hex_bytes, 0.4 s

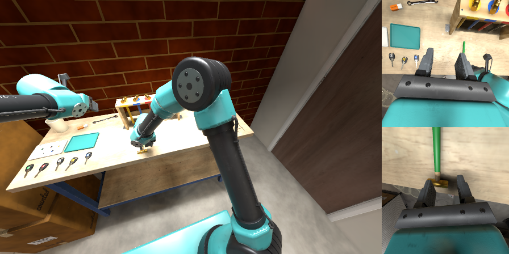R -259 576 460, -26 96 13, 86 17 48, 48. L -455 327 467, -12 75 65, 98 0 19, 48. Camera 626, 0 69 73, 100 0 0

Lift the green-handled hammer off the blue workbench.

93775F7905AEA0C93C7E88008008008008008007CE
